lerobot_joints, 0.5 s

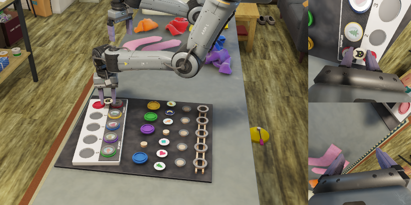R joints 15 4 -16 99 19 -114 32, 490 -188 237, 0 0 -100, 57 82 0, 94. L joints 16 -3 -16 70 -24 -86 -39, 489 99 69, -1 0 -100, 98 20 -1, 38. Torso joints 712. Base. Camera 120 1257 859, 13 -82 -56, -99 -15 -1
{"right_j1.pos": 15.0, "right_j2.pos": 3.9, "right_j3.pos": -15.6, "right_j4.pos": 99.1, "right_j5.pos": 19.2, "right_j6.pos": -113.9, "right_j7.pos": 31.6, "right_grip.pos": 100, "left_j1.pos": 15.8, "left_j2.pos": -2.5, "left_j3.pos": -15.8, "left_j4.pos": 69.7, "left_j5.pos": -24.0, "left_j6.pos": -85.6, "left_j7.pos": -38.6, "left_grip.pos": 40, "t1.pos": 711.8, "forward.pos": 0.0, "left.pos": 0.0, "turn_left.pos": 0.0}

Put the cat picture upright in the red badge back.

{"right_j1.pos": 15.0, "right_j2.pos": 3.9, "right_j3.pos": -15.6, "right_j4.pos": 99.1, "right_j5.pos": 19.2, "right_j6.pos": -113.9, "right_j7.pos": 31.6, "right_grip.pos": 100, "left_j1.pos": 28.4, "left_j2.pos": -4.8, "left_j3.pos": -20.1, "left_j4.pos": 47.7, "left_j5.pos": -20.8, "left_j6.pos": -75.2, "left_j7.pos": -41.4, "left_grip.pos": 40, "t1.pos": 711.8, "forward.pos": 0.0, "left.pos": 0.1, "turn_left.pos": 0.0}
